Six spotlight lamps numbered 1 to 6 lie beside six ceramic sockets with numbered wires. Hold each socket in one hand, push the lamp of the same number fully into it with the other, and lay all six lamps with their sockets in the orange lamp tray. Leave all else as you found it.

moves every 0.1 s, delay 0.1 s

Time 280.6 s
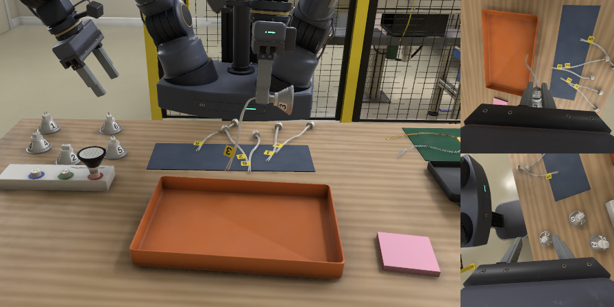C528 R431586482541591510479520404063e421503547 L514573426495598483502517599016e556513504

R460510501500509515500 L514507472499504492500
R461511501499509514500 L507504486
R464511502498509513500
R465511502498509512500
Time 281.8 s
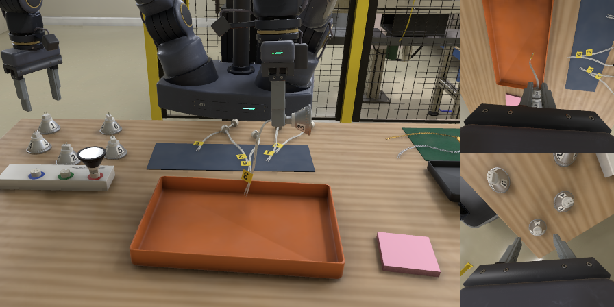C528 R394597482500600500445500416066e421503547 L519576414505598482510517598016e550523496

hold
R502499500
hold
hold
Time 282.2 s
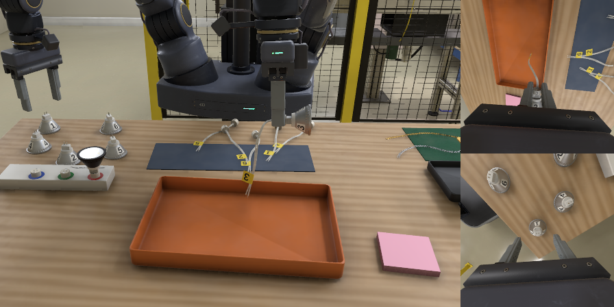C528 R394597482500600500445500416066e421503547 L519576414505598482510517598016e550523496

hold
hold
hold
R500516500 L505521495500500499500
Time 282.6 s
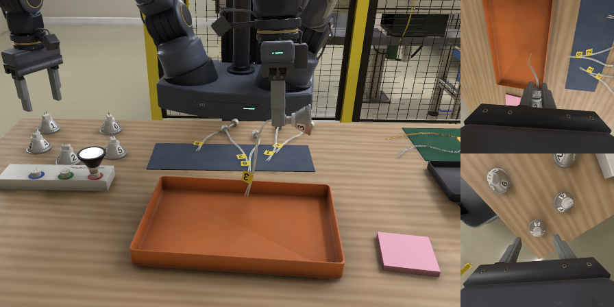C528 R395597482500600500445500416066e421503547 L519576414505598482510517598016e550523496

R500532500499500501500 L509543489
R500532500 L511552486
R501519500 L510544488e506522487
R501511501 L508535491499500500500
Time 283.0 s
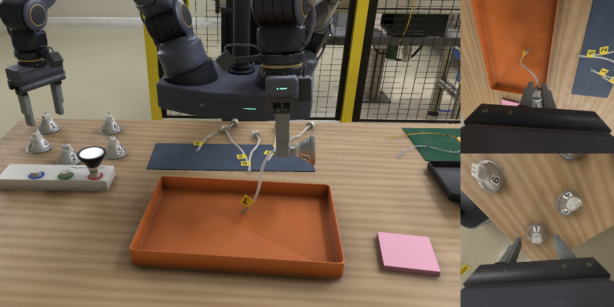C528 R395607482500600500445499416066e420505543 L522591410506598483510516598016e550529492

R501508501 L506529492
R500507501 L505523493
R500506501 L504520495
R500504501 L503512497
